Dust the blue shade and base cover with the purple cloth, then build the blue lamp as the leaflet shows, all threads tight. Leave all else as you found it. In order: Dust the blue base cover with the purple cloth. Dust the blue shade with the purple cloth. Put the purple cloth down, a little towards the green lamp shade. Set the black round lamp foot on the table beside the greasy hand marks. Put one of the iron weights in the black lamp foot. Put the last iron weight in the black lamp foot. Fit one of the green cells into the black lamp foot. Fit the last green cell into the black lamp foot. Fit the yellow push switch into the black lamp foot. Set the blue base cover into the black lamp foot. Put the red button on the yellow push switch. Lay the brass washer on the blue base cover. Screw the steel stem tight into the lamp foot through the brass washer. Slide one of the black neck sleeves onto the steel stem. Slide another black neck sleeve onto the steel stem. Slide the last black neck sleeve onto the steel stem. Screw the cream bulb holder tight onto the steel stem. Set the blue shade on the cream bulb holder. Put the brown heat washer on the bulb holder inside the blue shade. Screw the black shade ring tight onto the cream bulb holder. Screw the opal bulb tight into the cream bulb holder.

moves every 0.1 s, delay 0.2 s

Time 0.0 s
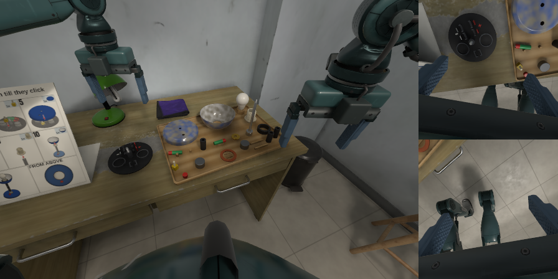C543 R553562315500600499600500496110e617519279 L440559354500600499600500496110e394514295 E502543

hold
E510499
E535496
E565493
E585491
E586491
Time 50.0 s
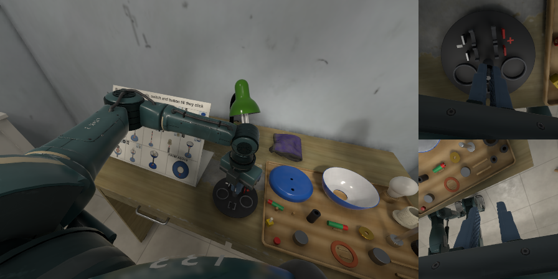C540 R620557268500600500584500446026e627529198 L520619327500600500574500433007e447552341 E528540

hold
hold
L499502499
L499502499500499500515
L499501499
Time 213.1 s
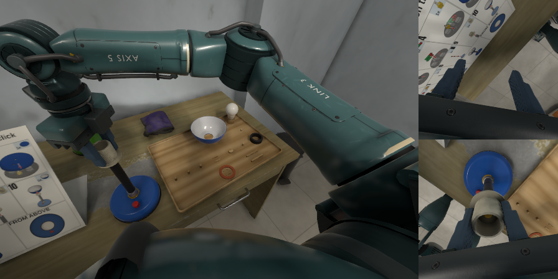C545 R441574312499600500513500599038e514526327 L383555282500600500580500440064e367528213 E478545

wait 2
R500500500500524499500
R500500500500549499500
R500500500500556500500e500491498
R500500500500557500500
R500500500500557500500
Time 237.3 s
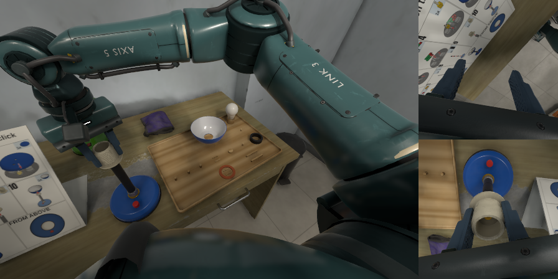C545 R441576312499600500432500426038e515517325 L383555282500600500580501440064e367528214 E478545

R500511501500521499500
R501511501500526500500
R501512501500527500500
R500512501500528500500
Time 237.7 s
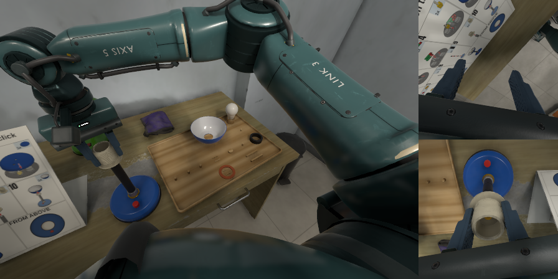C545 R440576312499600500420500440038e514516325 L383555282499600500580501440064e367528214 E478545

R500512501500528500500
R500512501500520500500
R500512501500510500500
hold
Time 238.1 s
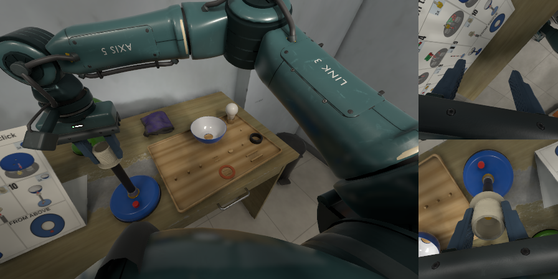C545 R441576312500600500405500470038e514515324 L383555282499600500580501440064e367529214 E478545

hold
R501506501499503500500
R501501501499501500510
R501500500499500500509
hold
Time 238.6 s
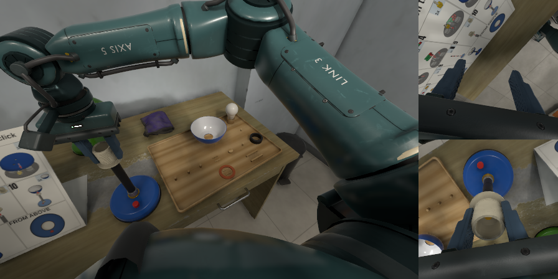C545 R441576312500600501404500472038e514514324 L383555282500600500580501440064e367529214 E478545

R500500500500501500500
R500497500
R500483500
R501468501
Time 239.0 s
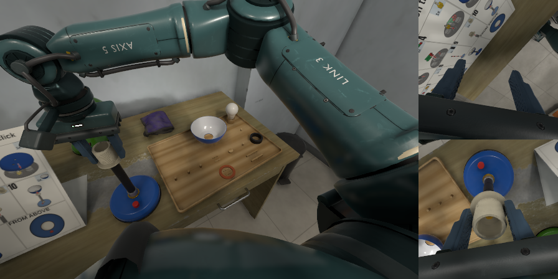C545 R441576312500600500404500472047e515514324 L383555282500600500580500440064e367528213 E478545

R506460506
R513463513499499501479
R524486526499499502500
R535510536498499503500
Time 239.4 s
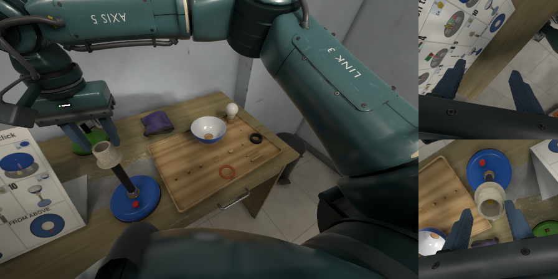C545 R442563314500600500404500473047e517509323 L383555282500600500580500440064e367528214 E478545

R540522540498499504500
R539522540499499504500
R539521540499498503500
R539521540499498503500
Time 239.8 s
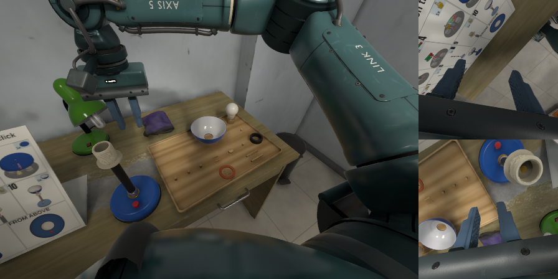C545 R456564328495600498404494471026e534511330 L383555282500600500580500440064e367528213 E478545

R539522540499499503500
R539521540499499503500
R540521540498499503500
R540522541499499503500e533515498
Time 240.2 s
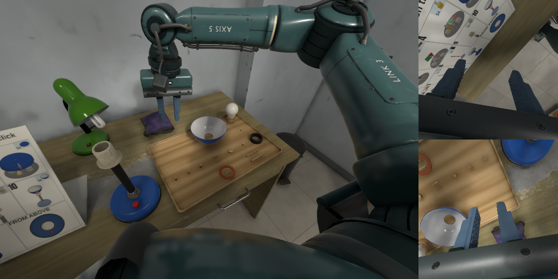C545 R474573346490599496406489469026e553520335 L383555282500600500580500440064e367528213 E478545

R538522540499498504500e528514497
R538520540499498504500
R540521540499499503500
R539521540499499503500
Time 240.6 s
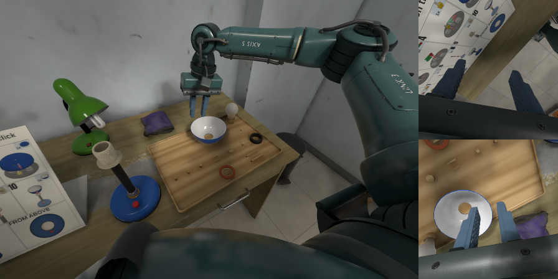C545 R491583363484599493407483467026e567527334 L383555282500600500580500440064e367528213 E478545

R538523539499499503500
R535525536500499503500
R523527524500499502500
R510526511500499501500
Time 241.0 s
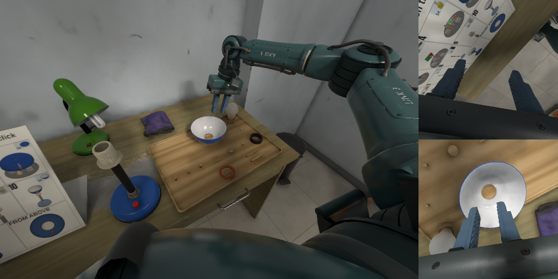C545 R509593381479597491409477466026e573535334 L383555282500600500580500440064e367528213 E478545

R502516503
R500505501
hold
hold
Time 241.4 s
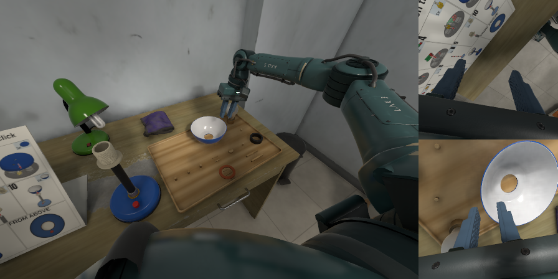C545 R516603388477597490410475465026e573540334 L383555282500600500580500440064e367528213 E478545

R500511500
R501522500501500501500
R499525500
R497520500
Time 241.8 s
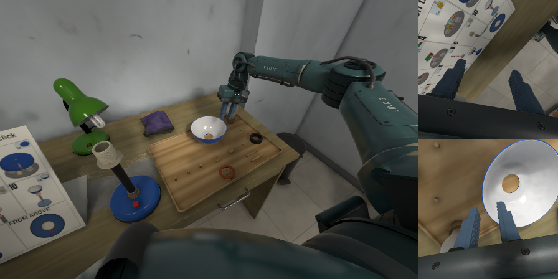C545 R516607388477597491410475465026e573541334 L383555282500600500580500440064e367528214 E478545

R496516499
R498512499
R499506499
hold
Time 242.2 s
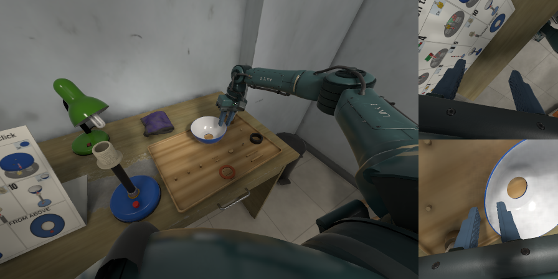C545 R515615387477597491410475465026e572545334 L383555282500600500580500440064e367528213 E478545

hold
R500500500500500500495
hold
hold
R500500500500500500495
